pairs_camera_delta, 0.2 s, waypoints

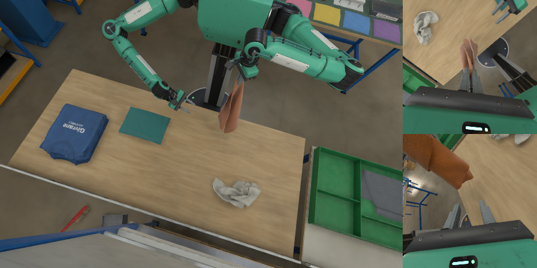R -62 -151 1186, 72 39 57, -54 84 12, 43. L 164 -230 885, -8 37 92, -35 -88 33, 3. Base. Camera 2123, 8 -37 -93

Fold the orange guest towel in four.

R: position x=+16 y=-11 z=-25 rotation rx=-11.6 ry=+5.7 rz=-8.8 grip=+1 | L: position x=+0 y=+0 z=+0 rotation rx=-0.5 ry=+3.2 rz=+7.8 grip=+2 | base forward=+0 left=+1 turn_left=+0.0
